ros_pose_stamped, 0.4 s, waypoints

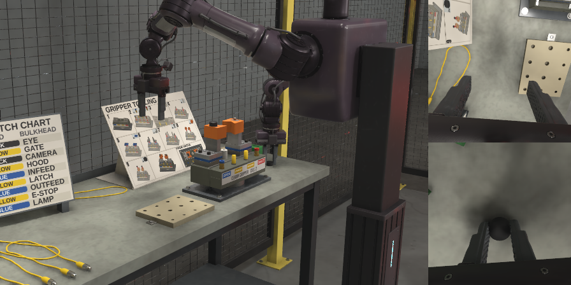R 453 -317 4, 0 0 -100, -72 -70 0, 25. L 555 225 260, 0 0 -100, -100 0 0, 70. Base. Camera -726 1569 657, 59 -77 -25, -79 -61 1
right_pose: {position: {x: 0.4526, y: -0.3170, z: 0.0039}, orientation: {x: -0.921, y: 0.389, z: 0.000, w: 0.001}}
right_gripper: {position: 0.0255}
left_pose: {position: {x: 0.5550, y: 0.2251, z: 0.2602}, orientation: {x: 0.706, y: -0.708, z: 0.002, w: 0.000}}
left_gripper: {position: 0.0705}
base: {forward: 0.0000, left: 0.0000, turn_left: 0.000}

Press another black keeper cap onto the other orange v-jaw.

right_pose: {position: {x: 0.4517, y: -0.2809, z: 0.1558}, orientation: {x: -0.968, y: 0.251, z: -0.001, w: 0.003}}
right_gripper: {position: 0.0000}
